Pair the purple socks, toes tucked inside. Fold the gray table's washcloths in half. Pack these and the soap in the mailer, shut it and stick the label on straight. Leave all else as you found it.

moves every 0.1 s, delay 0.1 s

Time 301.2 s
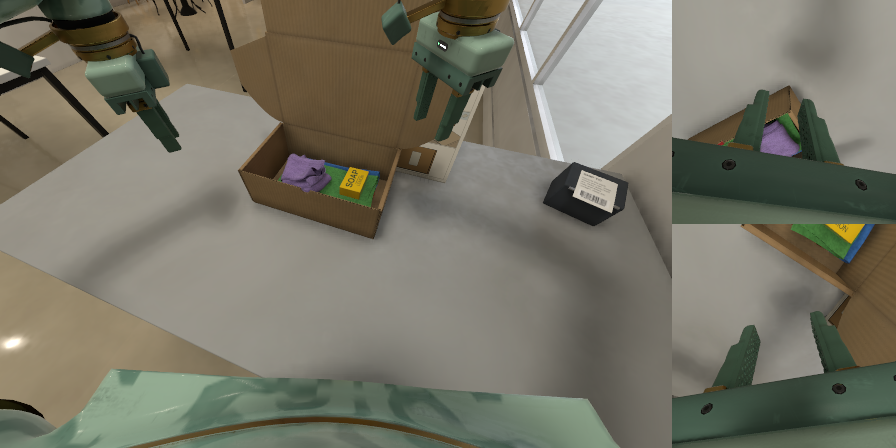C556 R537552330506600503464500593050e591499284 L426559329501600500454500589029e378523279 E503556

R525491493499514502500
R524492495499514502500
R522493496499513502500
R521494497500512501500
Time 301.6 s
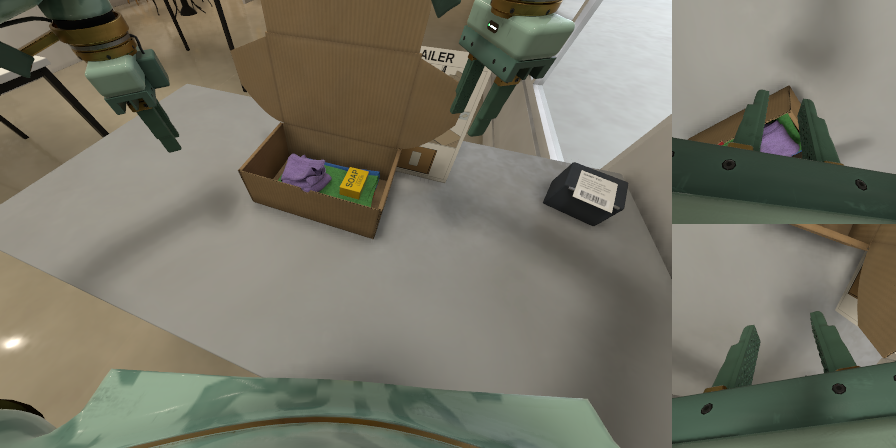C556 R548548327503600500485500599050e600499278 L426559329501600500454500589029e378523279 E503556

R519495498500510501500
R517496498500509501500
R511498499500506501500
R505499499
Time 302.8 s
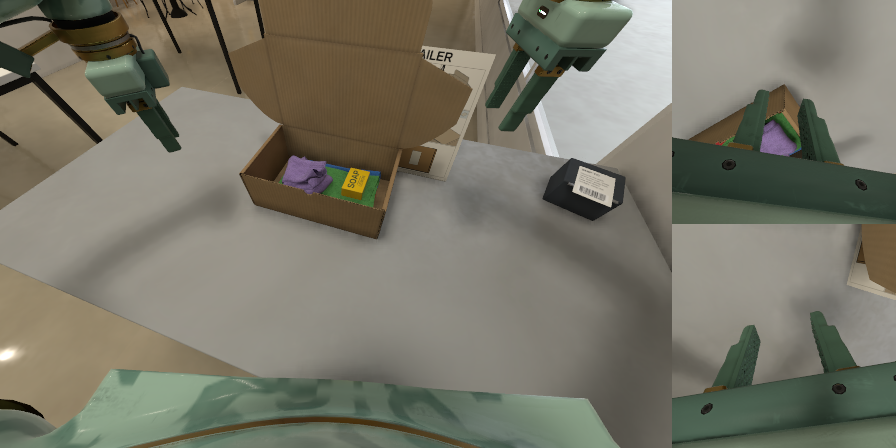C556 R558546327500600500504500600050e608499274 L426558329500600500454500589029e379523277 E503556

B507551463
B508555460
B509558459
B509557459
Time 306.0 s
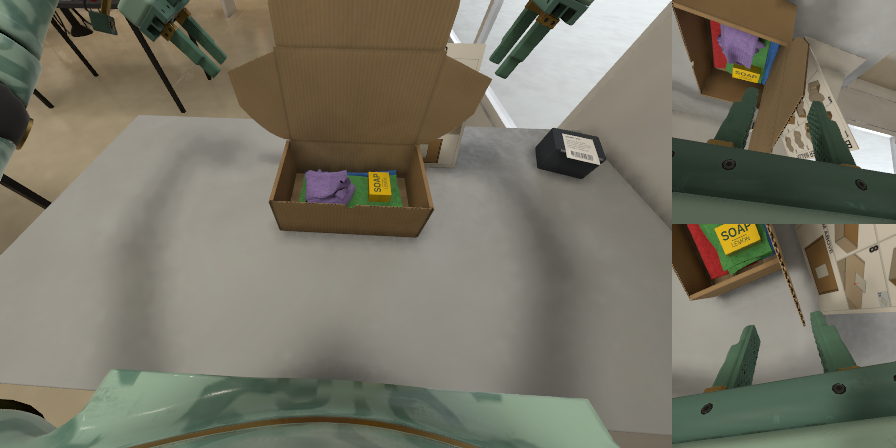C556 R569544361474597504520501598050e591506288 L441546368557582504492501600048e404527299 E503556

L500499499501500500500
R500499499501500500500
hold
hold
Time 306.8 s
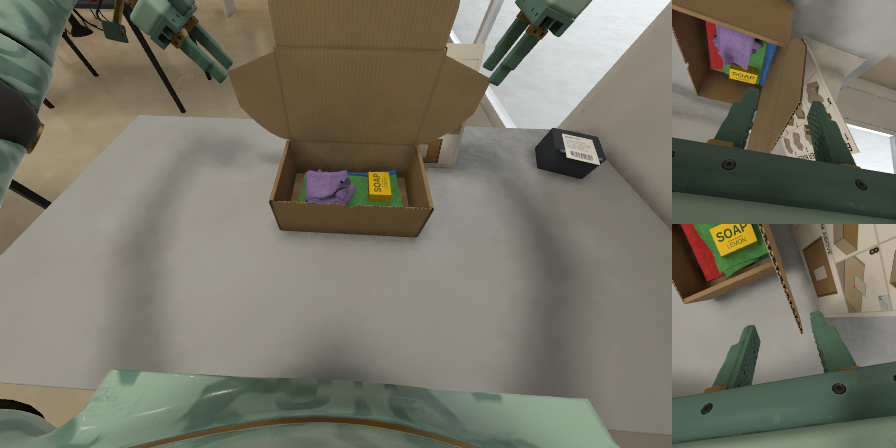C556 R568548362475597505519500598050e591508289 L443548369557582504492500600048e404528300 E503556

R496514502 L509512501
R497512501 L507510501
R498506500500499500500 L504505500
hold
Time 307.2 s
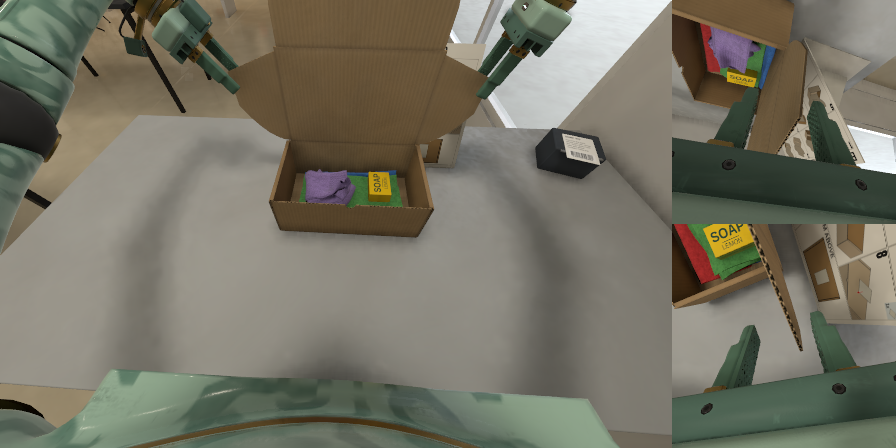C556 R567554363474597505518500598050e592511289 L446554370557582504493500600048e405532300 E503556

hold
hold
R500500500500500500497 L500499499500501499497
hold
R500500499500501500497 L500499500500500500497
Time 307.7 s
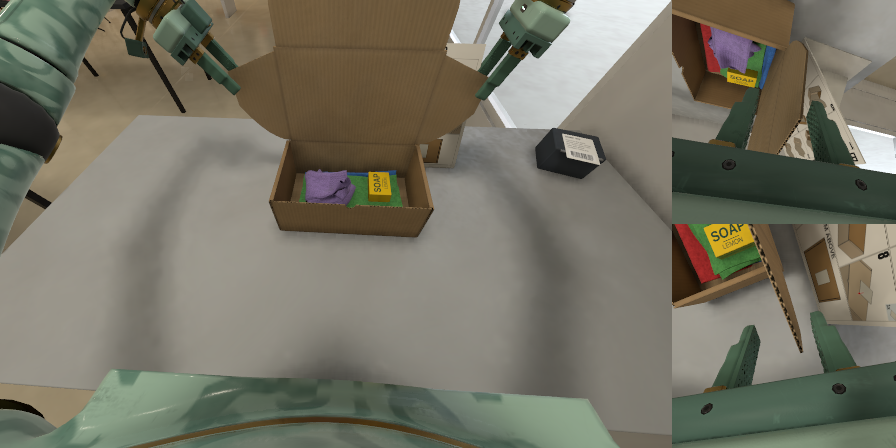C556 R566554363474597504518500598047e591511290 L446554370558582504494500600045e405532300 E503556

hold
R500499499500500500497 L500499499500500500497
L500500499
R500499499500500500497 L500500499500500500497
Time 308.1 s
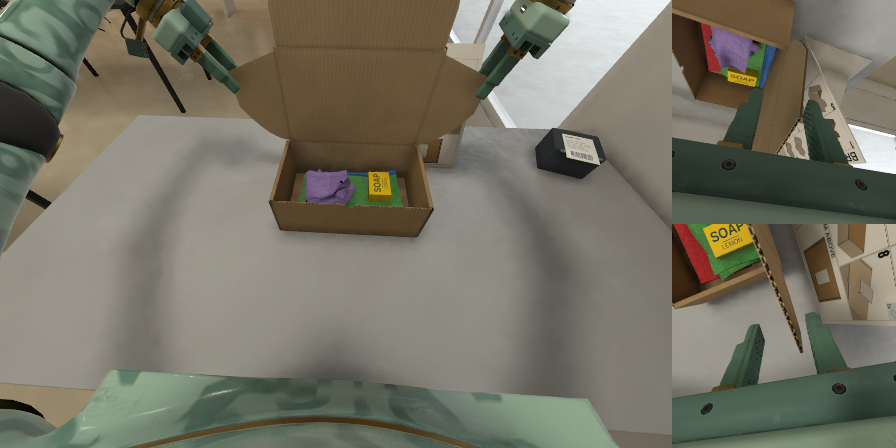C556 R566554363474597504518500598041e591511290 L446554370558582504494500600039e406532300 E503556

hold
R500499499501500500497 L500499499500500500497
hold
R500499500500500500497 L500499499501500500497
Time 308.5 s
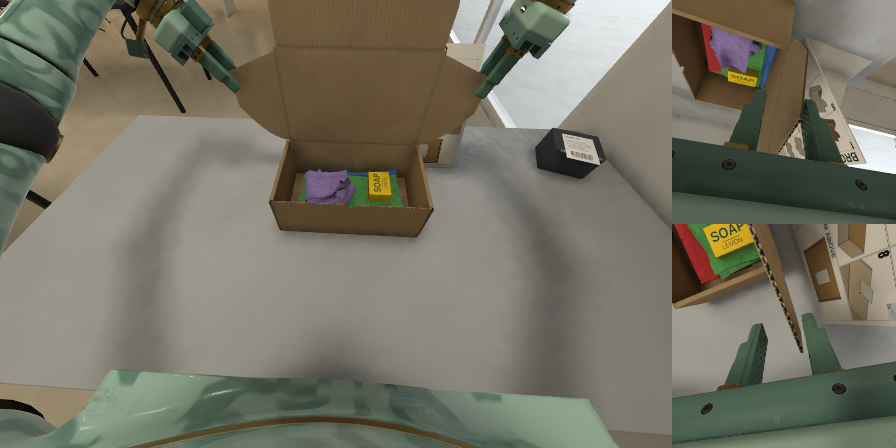C556 R566554363474597505518500598035e592511289 L446554370558582503494500600033e406532300 E503556

hold
R500500499500500500497 L500499500500500500497
hold
R500500499500500500497 L501499499500500500497
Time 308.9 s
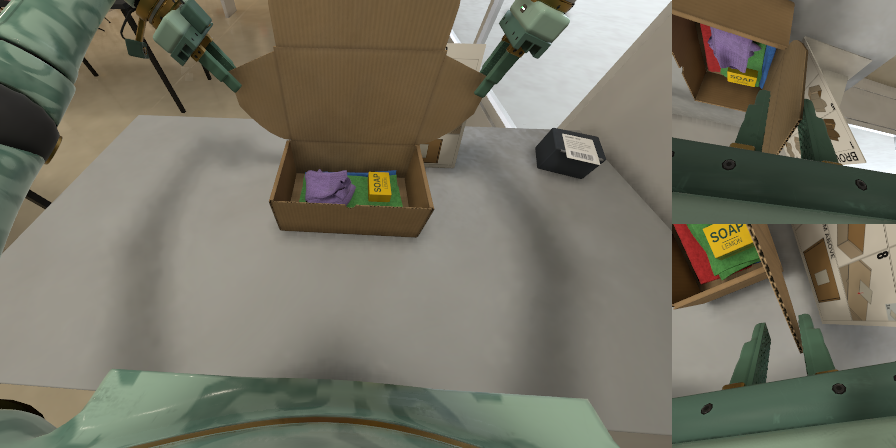C556 R567554363474597505518500598029e592511289 L446554370558582504494500600027e406532300 E503556

hold
R499499499500500500497 L499500499
L499500499500500500497
R500499499500500500497 L500499499
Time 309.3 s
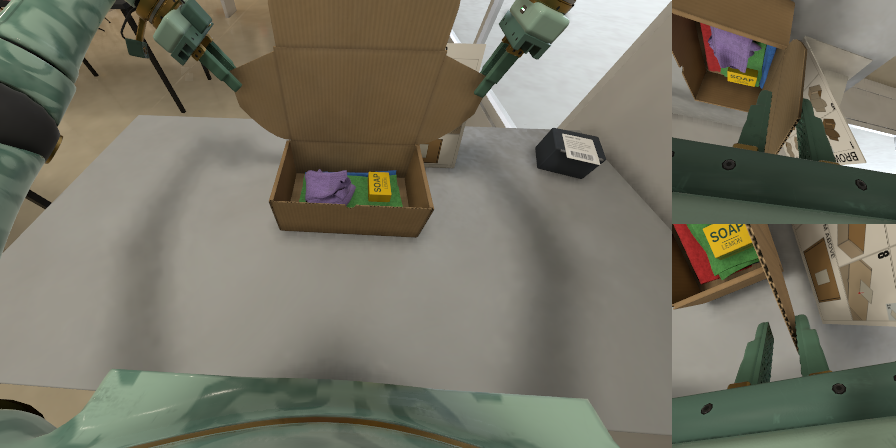C556 R566554363474597505519500598023e592511289 L446554370558582504494500600024e405532300 E503556

L500499499500500500497
R500499500500500500497
L500499499500500500497
R500500499500500499497
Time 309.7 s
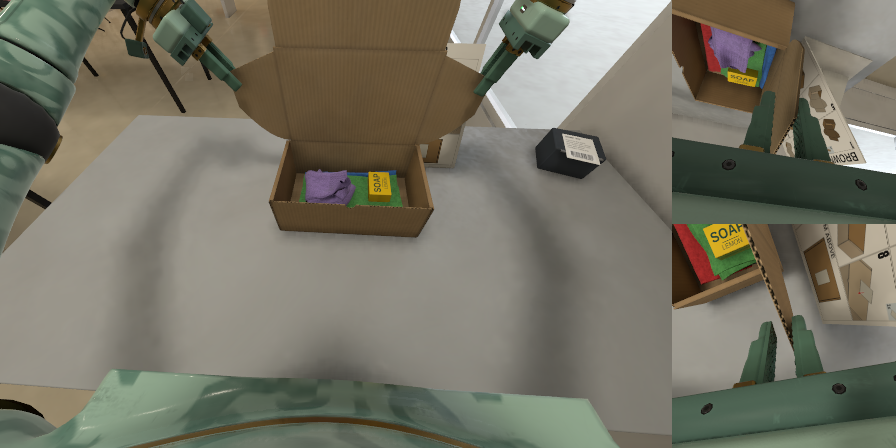C556 R566554363474597505518500598017e592511290 L446554370558582504494500600018e405532300 E503556

hold
R500499499500500500497 L500499500500500500497
hold
R500499499500500500497 L501499499500500500497
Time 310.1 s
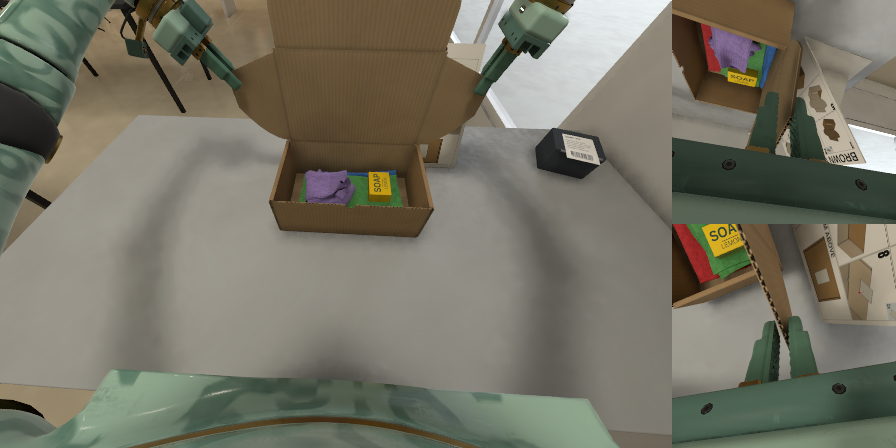C556 R566554363475597505518500598011e591511290 L446554370558582504493500600013e406532300 E503556

L500500499
R500499499500500500497 L500500499500500500497
hold
L500499499500500500497
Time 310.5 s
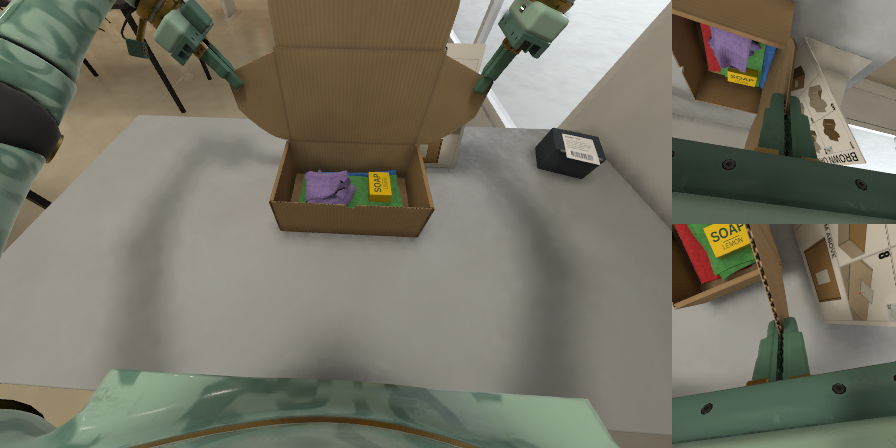C556 R566554363475597504518500598002e591511290 L447554370558582504494500600003e406532300 E503556

hold
hold
R501499500501500500507 L500499499500500500507
hold
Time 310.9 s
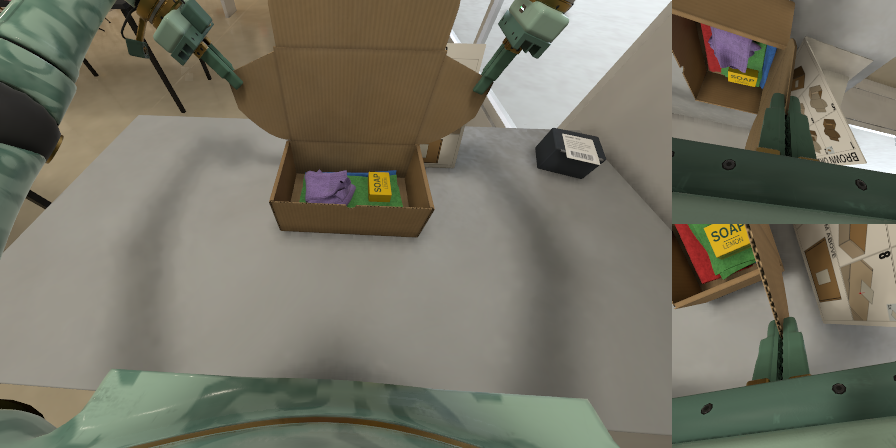C556 R566554363475597504518500598002e591511290 L447554370558582503494500600002e406532300 E503556

hold
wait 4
R500499497500504500500 L499499497500497500500
R500499495501507500500 L499499495500494501500
R499499494501509500500 L500499493501492501500
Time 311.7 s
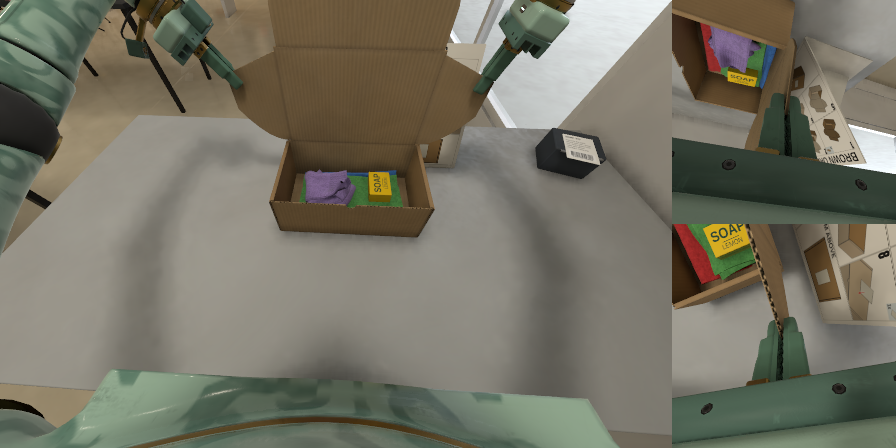C556 R566554363475597505520500598002e592511289 L447554370558582504492500600002e404533300 E503556

R499499493500509501500 L500499493500491500500
R498499492500510501500 L500500492500490500500
R498499492501511500500 L501499492500489500500
R497499492501512500500 L501499491500489500500
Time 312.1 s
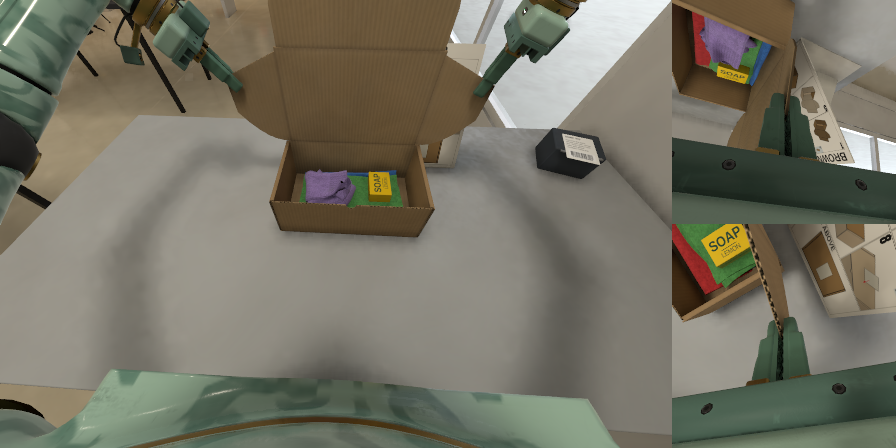C556 R566554360476597509532500595002e598511286 L447554367556582513479499598003e397536296 E503556

R497499492500512500500 L502499491500488500500
R496499491500513500500 L503499490500487500500
R495499491500514501500 L503499490500487500500
R495499491500514501500 L504499490500487500500
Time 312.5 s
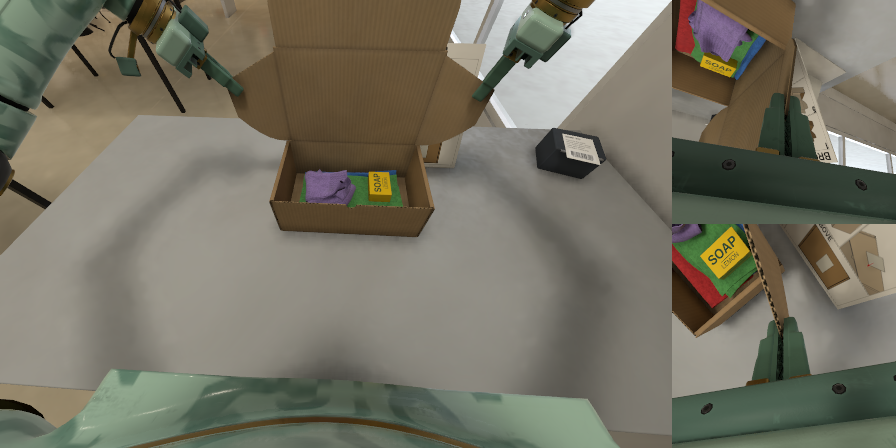C556 R564554356478596514549499587002e603511282 L448554363553582523461499592003e390538291 E503556

R495499491500514500500 L505499490500487500500
R494499491501514500500 L505499490500486500500
R493499491501514500500 L505499490500486500500
R492499491500515501500 L506499490500486500500
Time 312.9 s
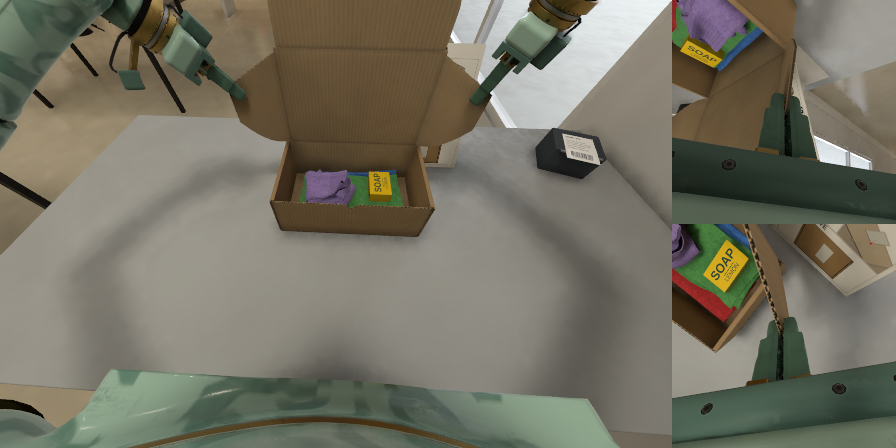C556 R562554353481596519567499575002e607511279 L450554359547581534443498582003e385538287 E503556

R492499492500515501500 L507500491500486500500
R491499493500515500500 L507500491500486500500
R491499493500515500500 L508499492500485500500
R491499493500515501500 L509500492500485499500
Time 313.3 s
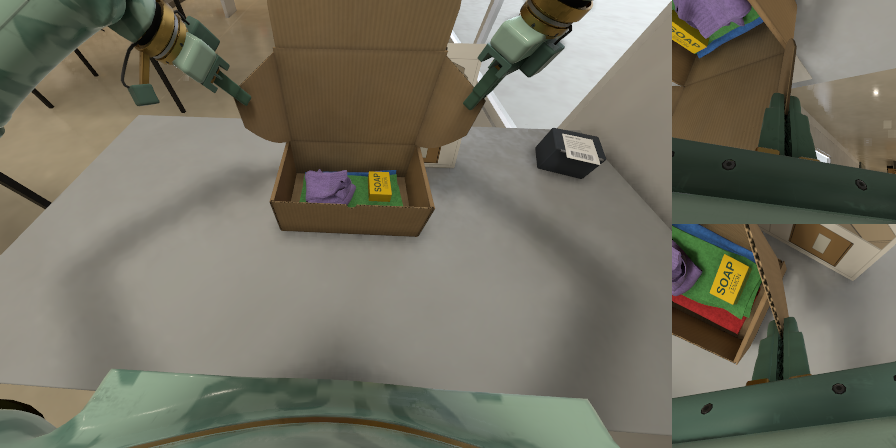C556 R558554350485596523582499558002e608511278 L453554356538581544426498567003e383537285 E503556

R491499494500514501500 L509500492500486499500
R490499495500514501500 L509500493500486500500
R490499495501514501500 L509500494500486500500
R490499495501514500500 L509500494500487499500
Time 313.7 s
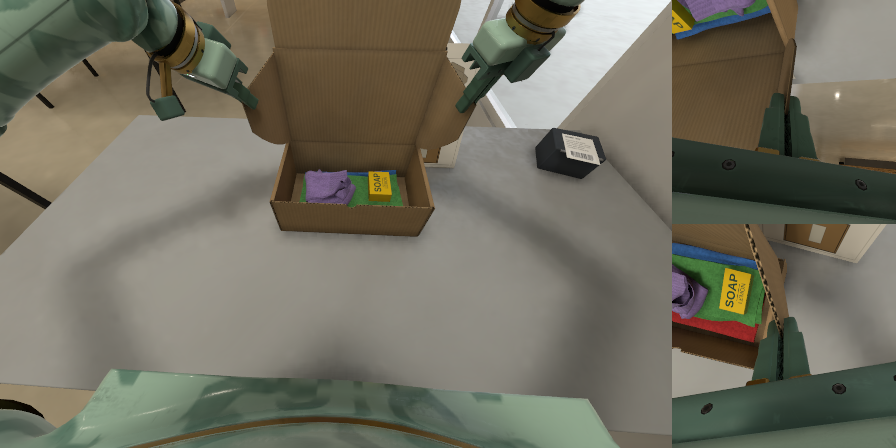C556 R554554347490596526593499538002e607510279 L457554353528580553412498548003e385534287 E503556

R490499496500514501500 L509500495500487499500
R490499497500513501500 L509500496500487500500
R490499497500513501500 L509500496500488500500
R490499498500512501500 L509500496500488499500
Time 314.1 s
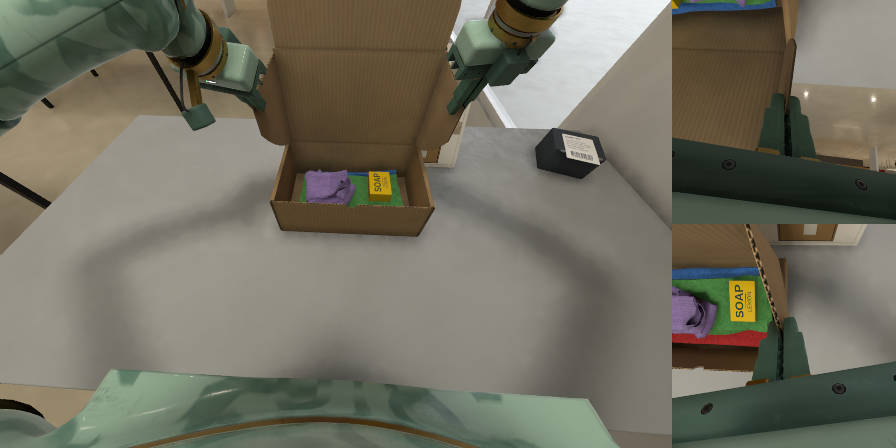C556 R550554346496596528599499517002e605509280 L461554351516580558404499529003e389531290 E503556

R491499498500511501500 L509500497500488499500
R492499499500511500500 L509500498500490499500
R492499499500510500500 L508500498500490499500
R492499499501509501500 L507500498500491500500
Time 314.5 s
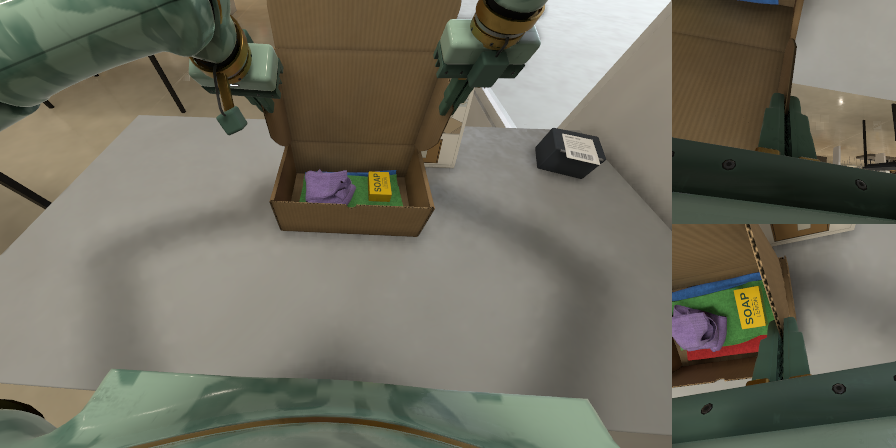C556 R546555345501596529600500498002e601508283 L464554350506580560401500511003e395527294 E503556

R493499499501509501500 L507500499500492500500
R494499500500508501500 L506500499500493499500
R494499501500506501500 L505500499500494499500
R496499500500504500500 L503500499500496500500
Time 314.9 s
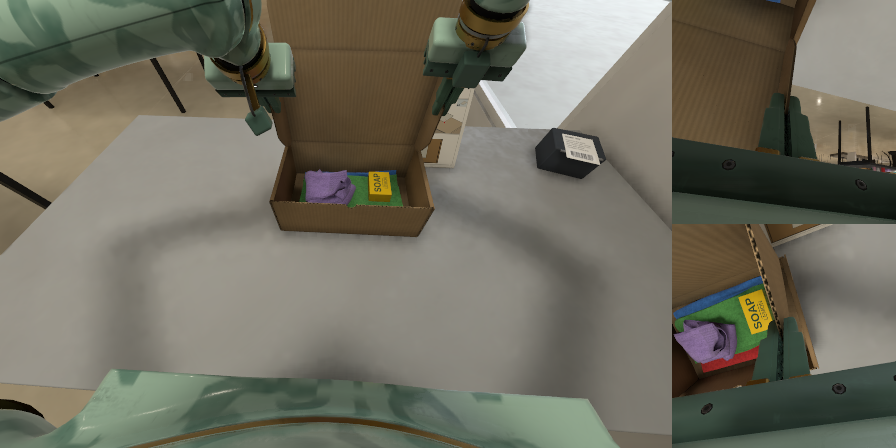C556 R543555345504596529599500485002e598507285 L467554350498580560400500497002e400523297 E503556

R499499499500501500500
hold
hold
hold
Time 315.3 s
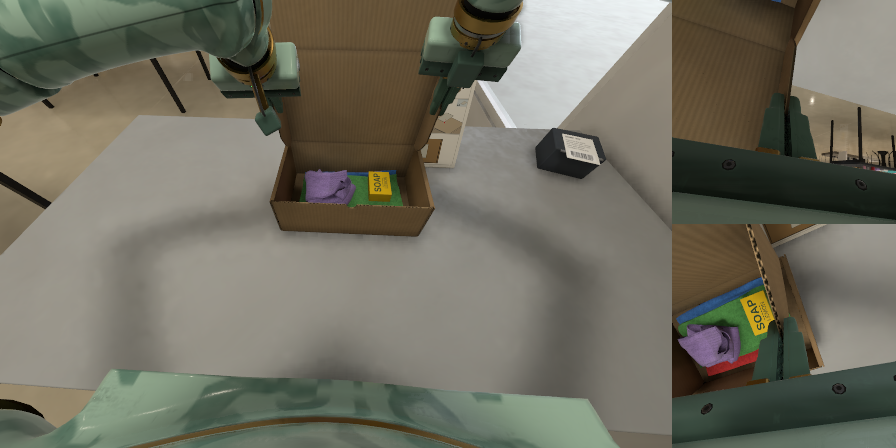C556 R542555346505596529598500481002e597507285 L468554350496580560400500493002e402522298 E503556

R499499501 L501500501 B498500500
R500499504 L501500504 B496500500
R500499506 L501500507 B493500500
R500499510 L501500510 B490500500
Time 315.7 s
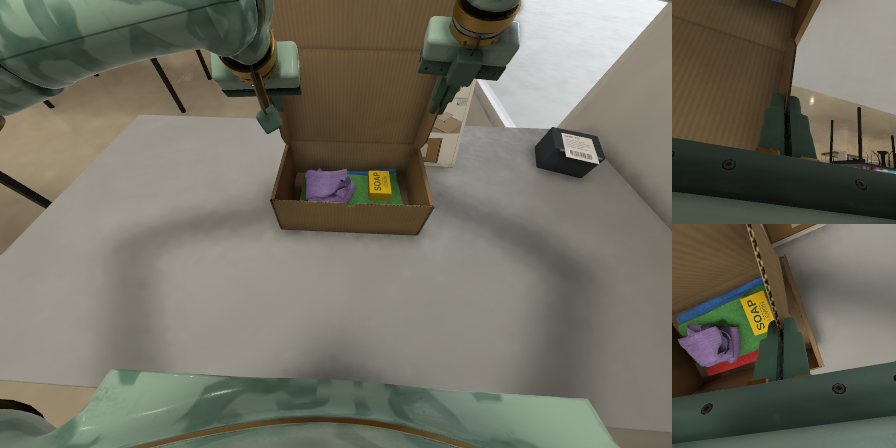C556 R542555347505596529598500481002e596507286 L468554351496580560400500493002e402522298 E503556

R500499511 L501500511 B488500500
R500499512 L501500512 B487500499
R500499513 L501500513 B486500499
R501499513 L501500513 B486500500
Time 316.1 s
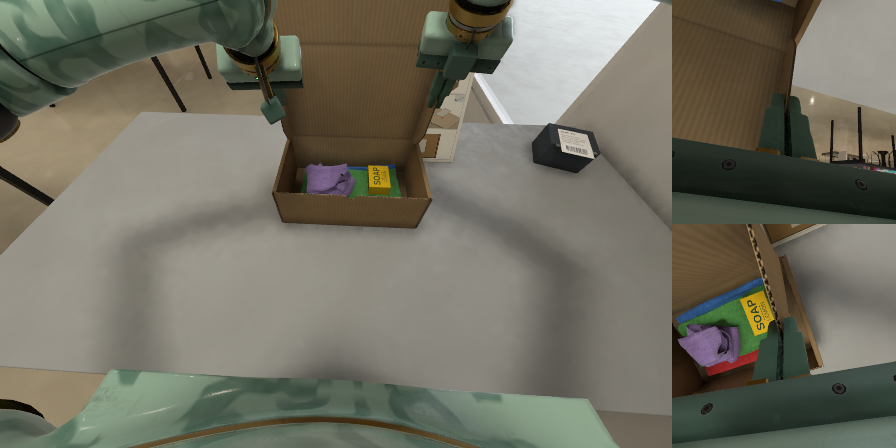C556 R542555352505596529598500481002e593508288 L468554357496580560400500493002e404523300 E503556

R501499512 L501500512 B487500500
R500499511 L501500511 B489500500
R500499509 L501500509 B490500500
R500499506 L501500506 B493500500
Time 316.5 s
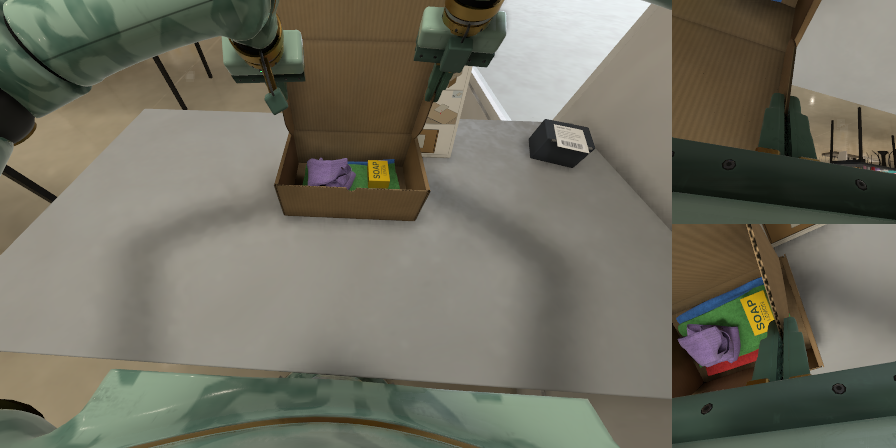C556 R543555358505596529598500481002e590508290 L469554362496580560400500493002e406525301 E503556

R500499503 L501500503 B496500500
hold
hold
R500501497502499500500 L499502497502500500500
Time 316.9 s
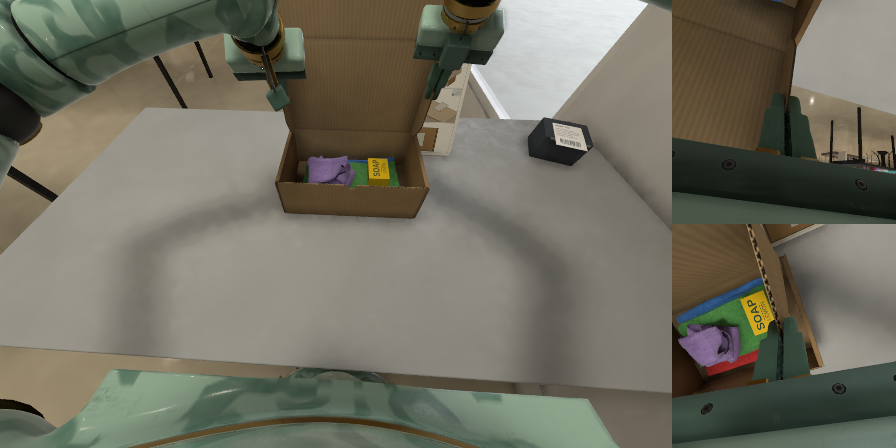C556 R543555359505596529598500481002e589508290 L469554363496580560400500493002e407525301 E503556

R499503493505498500500 L499504494505501499500
R499504491507499500500 L499506492506501499500
R499505491507499500500 L499506491507501499500
R499506490508499500500 L499507490508501499500
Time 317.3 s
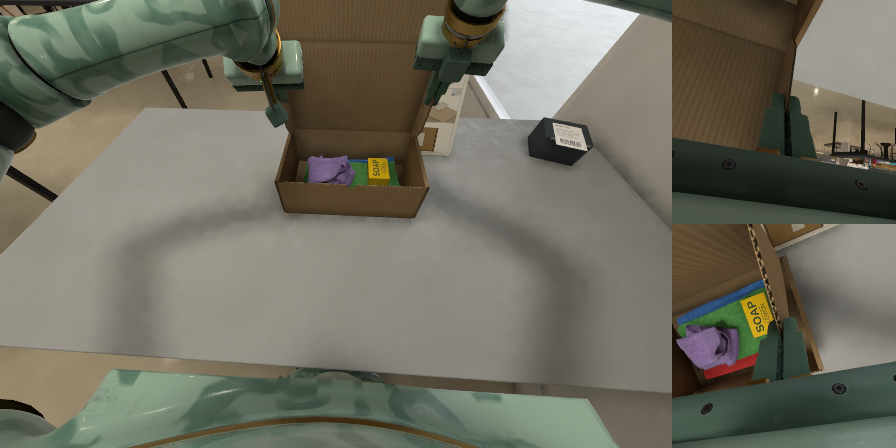C556 R543556357505593537598501483002e593510288 L468556361497574567400501494003e404527299 E503556

R499507489508498499500 L499508489508501500500
R500508489508498499500 L498509489508501500500
R500509490509499499500 L498510489509501499500
R500510490509499499500 L499511490509501499500
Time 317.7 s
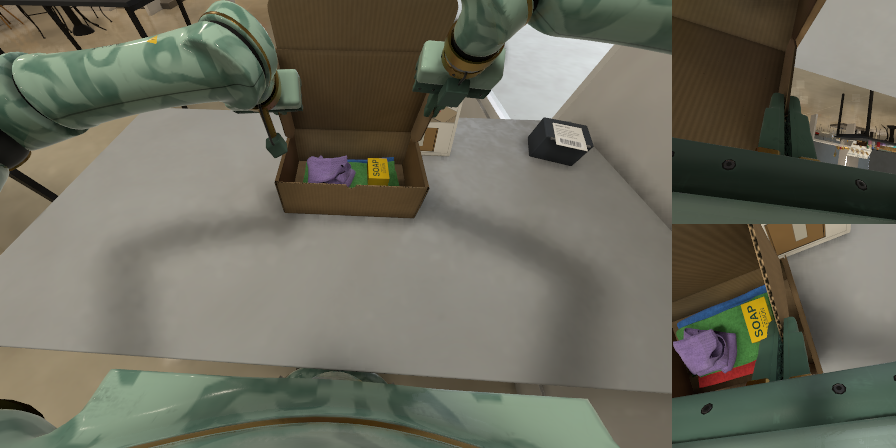C556 R543560352506586550599502485002e599512285 L468560357498564577400502496003e400531297 E503556

R500510490509499499500 L499511490509501500500
R500510491508499499500 L499512491509501500500
R500510492508499499500 L499512492508501500500
R500510493507499499500 L498511493507501500500
